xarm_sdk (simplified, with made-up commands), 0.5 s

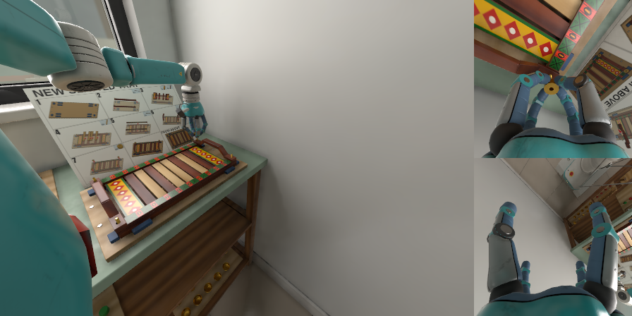R 444 -61 394, 0 0 -100, 0 100 0, 126, tips 0 -73 123, 72 0 123, 0 72 123, -72 0 123. L 474 583 76, -3 0 -100, -96 27 3, 17, tips 0 12 122, 15 0 122, 0 -18 121, -15 0 122. Base. Head 42 32. Camera 143 60 330, 63 57 -53, 67 -74 0
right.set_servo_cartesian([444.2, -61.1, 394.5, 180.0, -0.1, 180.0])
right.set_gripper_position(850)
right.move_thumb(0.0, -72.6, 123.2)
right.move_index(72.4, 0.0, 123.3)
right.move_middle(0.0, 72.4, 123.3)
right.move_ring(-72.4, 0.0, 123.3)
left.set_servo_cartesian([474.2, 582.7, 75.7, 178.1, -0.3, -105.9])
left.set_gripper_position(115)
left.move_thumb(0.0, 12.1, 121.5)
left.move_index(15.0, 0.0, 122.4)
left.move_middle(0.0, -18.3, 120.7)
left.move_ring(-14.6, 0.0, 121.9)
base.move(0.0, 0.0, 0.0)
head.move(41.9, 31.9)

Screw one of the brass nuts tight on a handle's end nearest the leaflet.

right.set_servo_cartesian([444.4, -61.1, 394.4, 180.0, 0.0, 180.0])
left.set_servo_cartesian([473.1, 579.7, 68.6, 178.2, -0.2, -105.8])
left.set_gripper_position(16)
left.move_thumb(0.0, 1.0, 115.3)
left.move_index(-4.3, -5.0, 112.1)
left.move_middle(1.0, 2.6, 108.7)
left.move_ring(4.3, -5.0, 111.0)
base.move(0.1, 0.0, 0.0)
